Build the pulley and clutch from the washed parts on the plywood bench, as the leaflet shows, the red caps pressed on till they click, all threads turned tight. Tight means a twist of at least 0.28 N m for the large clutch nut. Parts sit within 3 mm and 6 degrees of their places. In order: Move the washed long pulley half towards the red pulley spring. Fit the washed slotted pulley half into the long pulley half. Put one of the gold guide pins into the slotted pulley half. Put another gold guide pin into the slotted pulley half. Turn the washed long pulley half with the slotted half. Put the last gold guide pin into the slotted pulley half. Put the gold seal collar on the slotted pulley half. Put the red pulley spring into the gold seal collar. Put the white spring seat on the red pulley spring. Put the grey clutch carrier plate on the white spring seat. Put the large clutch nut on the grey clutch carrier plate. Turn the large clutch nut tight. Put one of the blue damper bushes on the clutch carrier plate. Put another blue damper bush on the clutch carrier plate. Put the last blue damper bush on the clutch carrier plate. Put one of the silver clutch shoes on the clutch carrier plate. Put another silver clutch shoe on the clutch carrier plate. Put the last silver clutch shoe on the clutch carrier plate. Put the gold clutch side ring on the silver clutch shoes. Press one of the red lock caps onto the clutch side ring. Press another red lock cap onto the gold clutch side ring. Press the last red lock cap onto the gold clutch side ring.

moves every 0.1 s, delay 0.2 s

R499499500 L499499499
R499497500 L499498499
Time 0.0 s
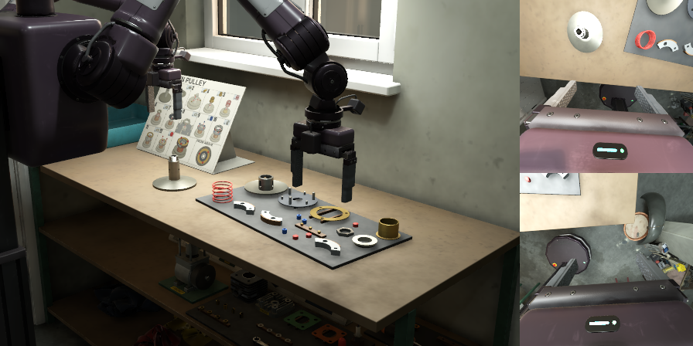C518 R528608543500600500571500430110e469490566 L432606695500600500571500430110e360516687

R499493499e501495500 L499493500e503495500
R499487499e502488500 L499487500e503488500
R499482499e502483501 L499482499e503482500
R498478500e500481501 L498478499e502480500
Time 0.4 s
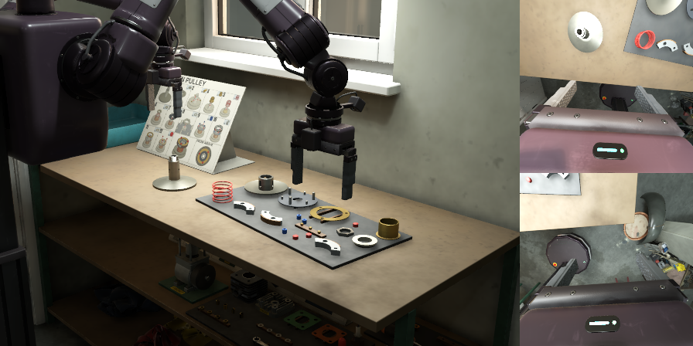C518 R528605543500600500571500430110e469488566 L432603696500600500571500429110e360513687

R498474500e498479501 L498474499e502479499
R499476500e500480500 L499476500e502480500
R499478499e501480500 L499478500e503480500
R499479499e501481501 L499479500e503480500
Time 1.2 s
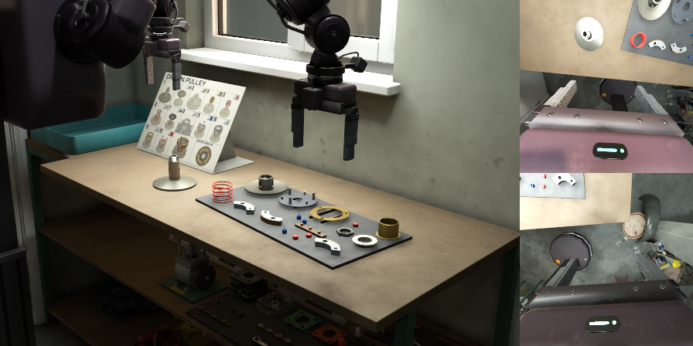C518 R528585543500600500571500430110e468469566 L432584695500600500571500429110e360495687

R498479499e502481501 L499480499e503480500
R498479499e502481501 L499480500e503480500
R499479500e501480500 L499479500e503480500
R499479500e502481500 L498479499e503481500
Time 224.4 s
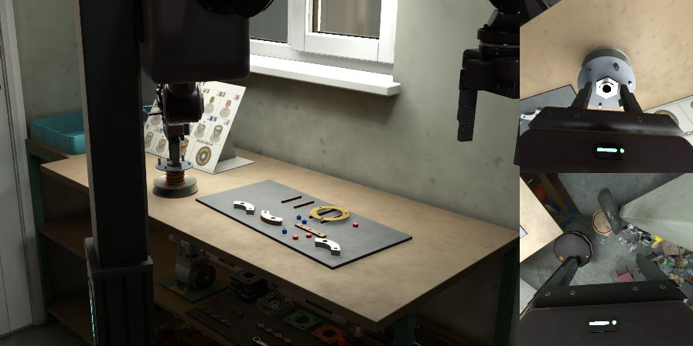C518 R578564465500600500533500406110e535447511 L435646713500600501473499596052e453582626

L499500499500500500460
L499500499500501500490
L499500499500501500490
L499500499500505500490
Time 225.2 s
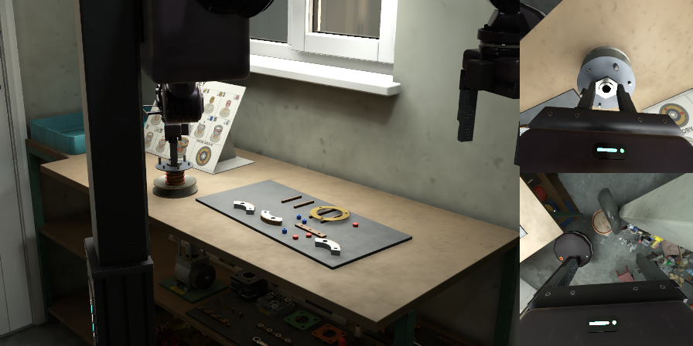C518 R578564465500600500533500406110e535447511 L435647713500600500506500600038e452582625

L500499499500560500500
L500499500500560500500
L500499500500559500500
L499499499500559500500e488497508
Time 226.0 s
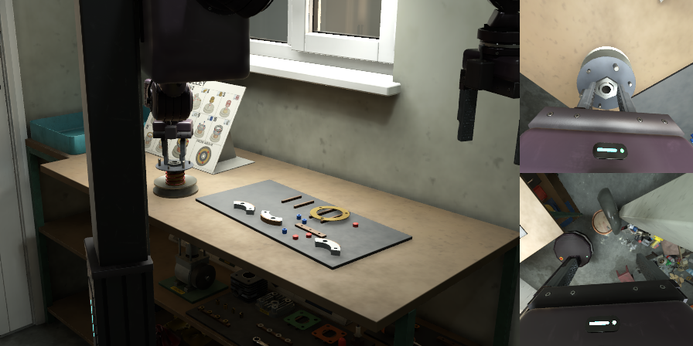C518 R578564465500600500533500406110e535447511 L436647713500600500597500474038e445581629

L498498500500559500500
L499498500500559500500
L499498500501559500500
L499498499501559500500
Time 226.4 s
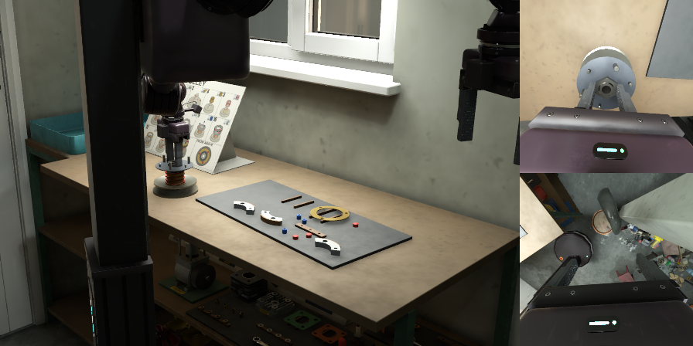C518 R578564465500600500533500406110e535447511 L436647713500600500541500409038e437578634

L499498500500559500500
L499498499500559500500e474485511
L499498499501559500500
L500498499501558500500
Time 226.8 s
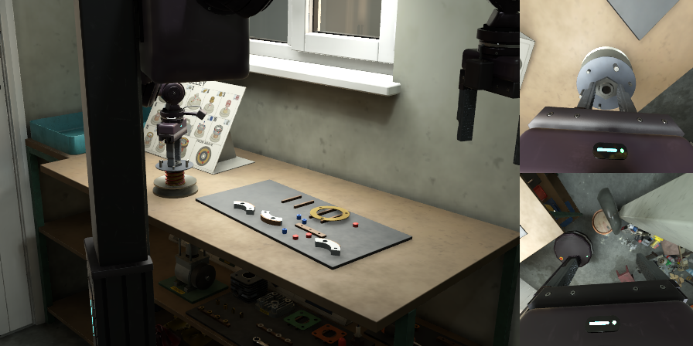C518 R578564465500600500533500406110e535447511 L435647713500600500455500410038e424572638

L500499500501556500500e482485509
L499500500500553500500
L499501500500547500500
L499501499500538501500e491490507
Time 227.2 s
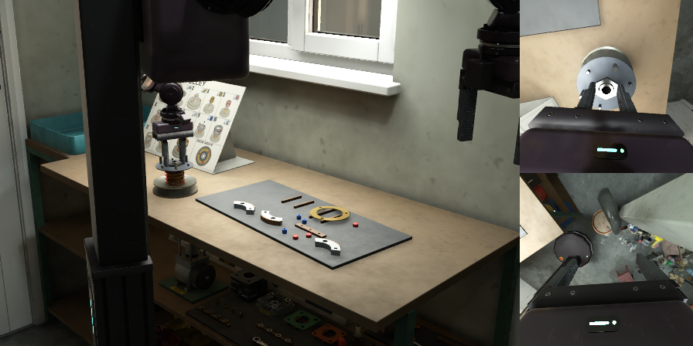C518 R578564465500600500533500406110e535447511 L435647713501600500404501473038e415565642

L500501500500529500500
L499501500500520500500
L500502500500514500500
L499501499500510500500
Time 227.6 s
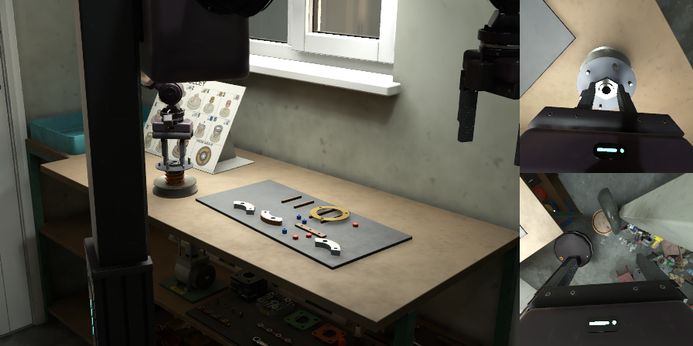C518 R578564465500600500533500406110e535447511 L435648713500600500401500516038e412561645

hold
hold
hold
L499499500
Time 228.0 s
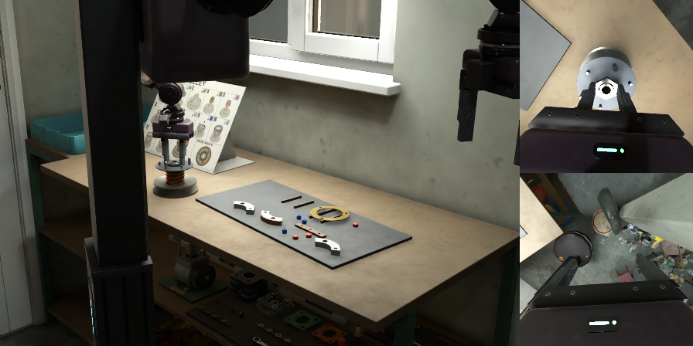C518 R578564465500600500533500406110e535447511 L435648713500600500403500524038e411560645

L499497500500501500514
L499496500
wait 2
L500499498500496500500
L500499499500476500500e507509495
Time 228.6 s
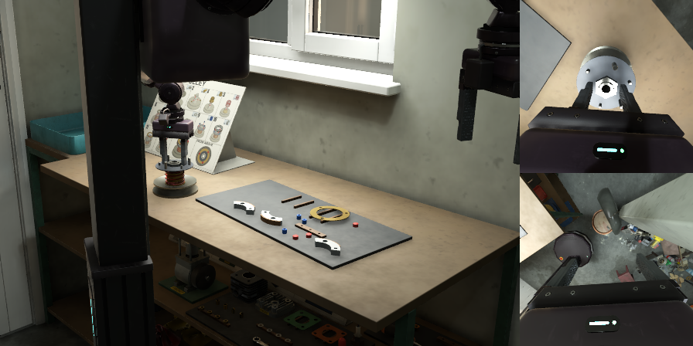C518 R578564465500600500533500406110e535447511 L435647714500600500403500525052e411560645

L500499499500455500500
L500500499500445500500e517517490
L500500499500443500500
L500499499500443500500e520517490
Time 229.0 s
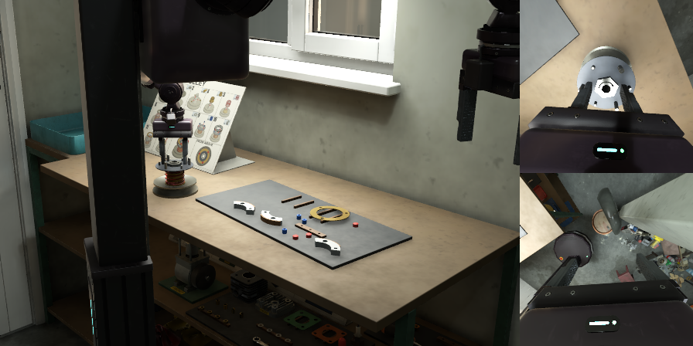C518 R578564465500600500533500406110e535447511 L435647713500600500402500479052e416565642

L499499499500443500500
L499500499500443500500
L499499499500443500500e526515490
L500499499500443500500
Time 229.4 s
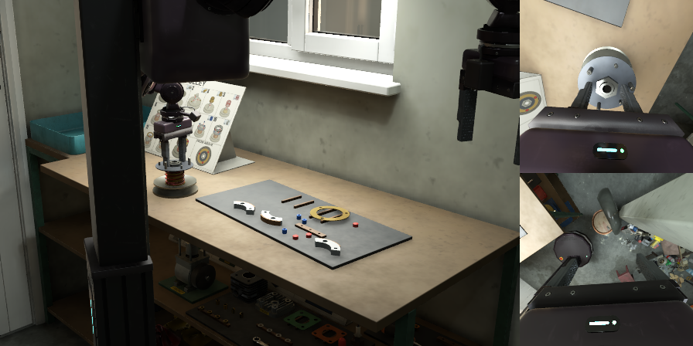C518 R578564465500600500533500406110e535447511 L435647714501600500453500411052e424572638

L500500499500443501500
L499499500500443501500
L499499499500443500500
L499499499500443500500
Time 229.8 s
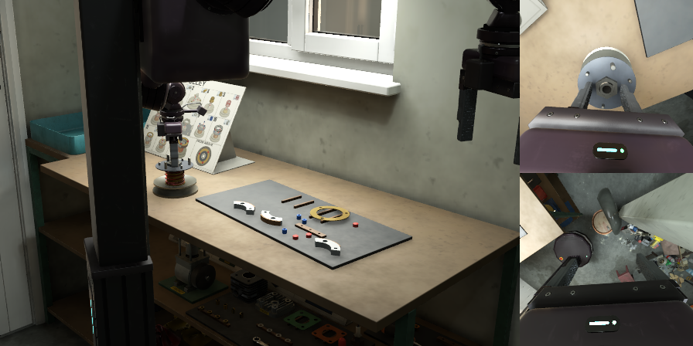C518 R578564465500600500533500406110e535447511 L435647713500600500538500408052e436577634

L499499499500444500500
L499499499500444500500
L500499499500444501500
L500499500500443501500
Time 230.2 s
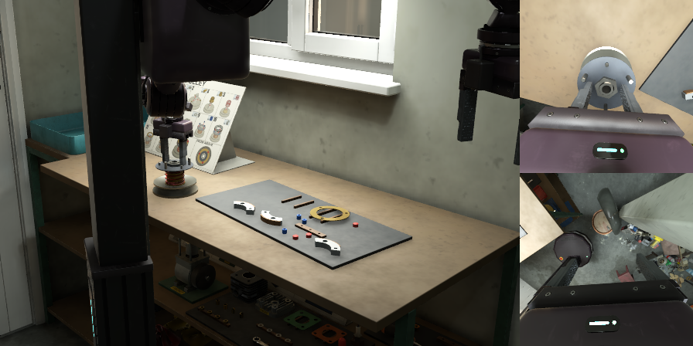C518 R578564465500600500533500406110e535447511 L435647713501600500595499470052e445580629

L499500500500443500500
L499500499500443500500
L499499499500444500500
L499499499500444501500
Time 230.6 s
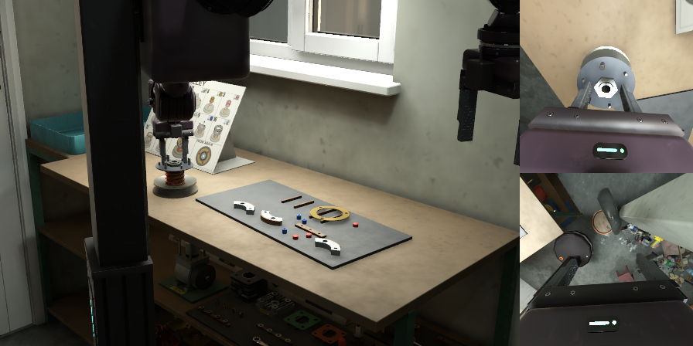C518 R578564465500600500533500406110e535447511 L435647713501600499584500554052e450581626

L499499500500443501500
L499500500501443500500
L499500499501447500500
L500499499500468500500
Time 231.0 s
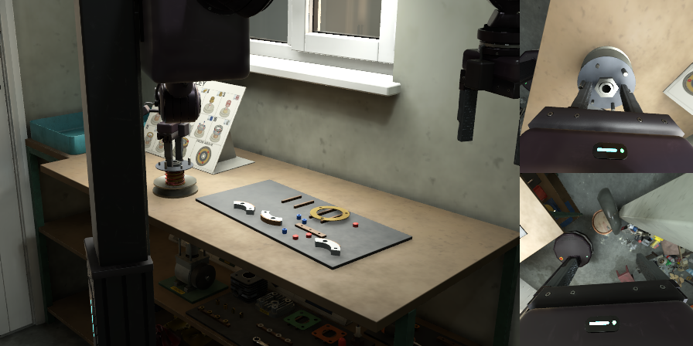C518 R578564465500600500533500406110e535447511 L435646713500600500513500599052e452582625

L499499500
L498500500500499500500
hold
hold
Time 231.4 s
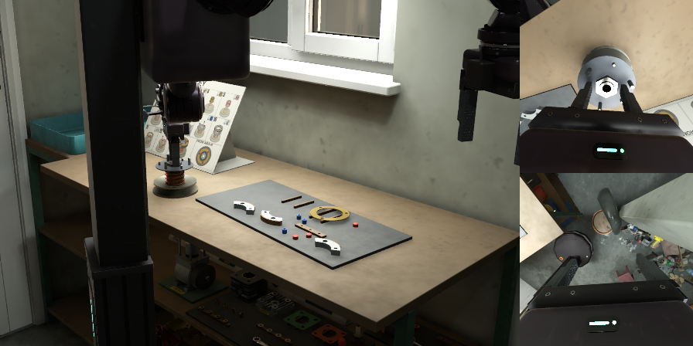C518 R578564465500600500533500406110e535447511 L436647713501600500473500596052e453582626

hold
L500499499500500500460
L500499499500500500460
L499499499500500500460
hold
L499500500500500500460
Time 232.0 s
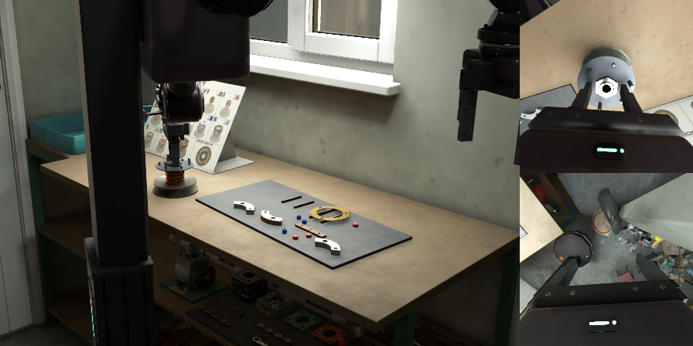C518 R578564465500600500533500406110e535447511 L436646713500600500473500596051e453582626

L499500500500500500461
hold
hold
L499500500500514500500
L499500500500538500500
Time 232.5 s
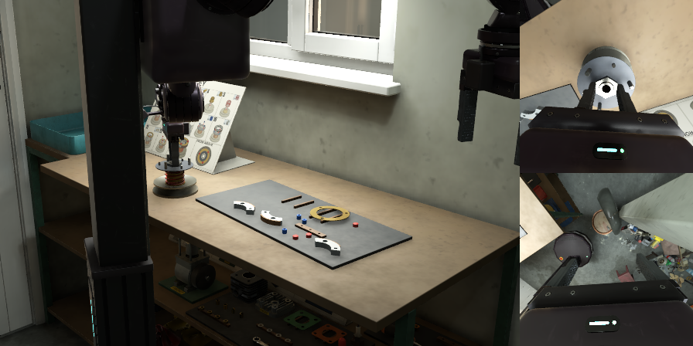C518 R578564465500600500533500406110e535447511 L435646713500600500472500596038e453582626

L499500499500555500500
L499500499501559500500
L500499499500559500500
L500499499500560500500
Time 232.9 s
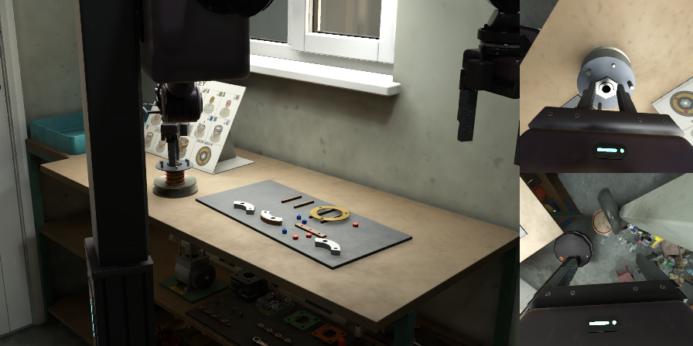C518 R578564465500600500533500406110e535447511 L435647713500600500529500596038e451582625

L499499500500560500500
L499499500500559500500e488498507
L499499499500559500500
L499499499500559500500
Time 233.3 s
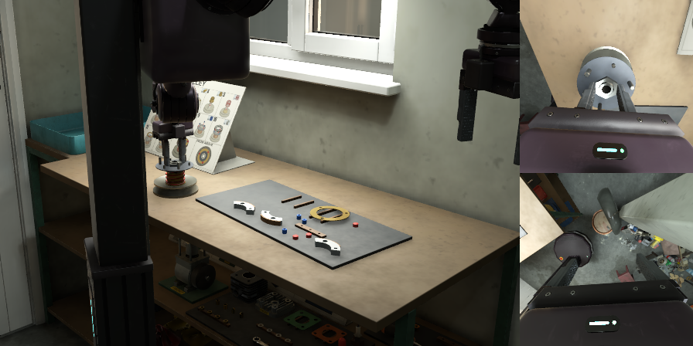C518 R578564465500600500533500406110e535447511 L435647713500600500592500538038e448581627

L499499499500559500500
L500498499500559500500
L499498499500559500500
L499498500500559500500
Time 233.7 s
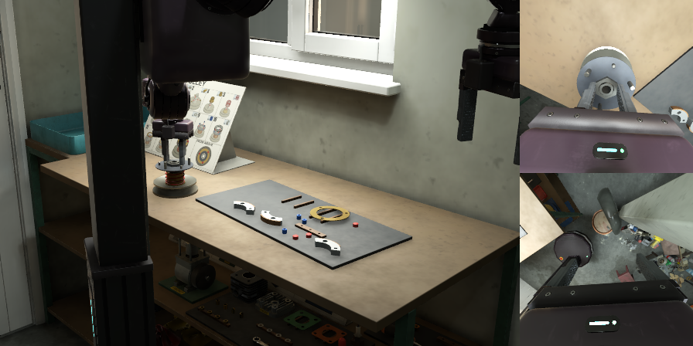C518 R578564465500600500533500406110e535447511 L435647713500600500588500453038e442580630

L499498500501559500500
L499498499500558500500
L499498499500558500500
L499498499501559500500
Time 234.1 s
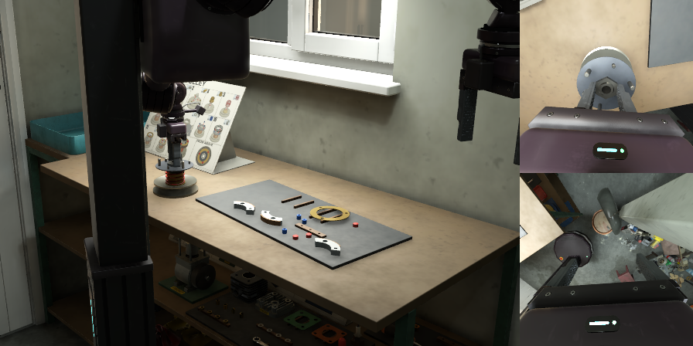C518 R578564465500600500533500406110e535447511 L435647713500600500520500402038e432576636

L499498499501559500500
L500498500501559500500
L500498500500558500500e481485510
L500499499500556500500
